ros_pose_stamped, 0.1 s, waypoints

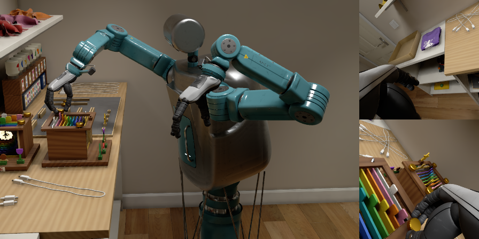R 584 -139 153, -1 0 -100, 99 11 -1, 22, tips 15 29 124, 24 66 125, 6 65 125. L 297 469 246, 0 0 -100, -91 -42 0, 96, tips 15 12 123, 21 -106 124, 4 -106 125. Base. Camera 705 1598 638, -30 -91 -30, -95 31 1
right_pose: {position: {x: 0.5840, y: -0.1395, z: 0.1532}, orientation: {x: -0.669, y: -0.744, z: 0.004, w: 0.002}}
right_gripper: {position: 0.0217}
right_thumb: {thumb_x: 0.0145, thumb_y: 0.0288, thumb_z: 0.1240}
right_index: {index_x: 0.0237, index_y: 0.0656, index_z: 0.1250}
right_middle: {middle_x: 0.0062, middle_y: 0.0653, middle_z: 0.1250}
left_pose: {position: {x: 0.2968, y: 0.4691, z: 0.2459}, orientation: {x: 0.843, y: -0.538, z: 0.000, w: 0.001}}
left_gripper: {position: 0.0960}
left_thumb: {thumb_x: 0.0152, thumb_y: 0.0120, thumb_z: 0.1231}
left_index: {index_x: 0.0212, index_y: -0.1057, index_z: 0.1242}
left_middle: {middle_x: 0.0041, middle_y: -0.1062, middle_z: 0.1253}
base: {forward: 0.0000, left: 0.0000, turn_left: 0.000}

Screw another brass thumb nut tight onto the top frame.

right_pose: {position: {x: 0.5847, y: -0.1396, z: 0.1526}, orientation: {x: -0.547, y: -0.837, z: 0.000, w: 0.000}}
right_gripper: {position: 0.0192}
right_thumb: {thumb_x: 0.0155, thumb_y: 0.0318, thumb_z: 0.1235}
right_index: {index_x: 0.0237, index_y: 0.0625, index_z: 0.1250}
right_middle: {middle_x: 0.0062, middle_y: 0.0627, middle_z: 0.1253}
left_pose: {position: {x: 0.2958, y: 0.4694, z: 0.2449}, orientation: {x: 0.840, y: -0.542, z: -0.001, w: 0.000}}
base: {forward: 0.0001, left: 0.0002, turn_left: 0.000}
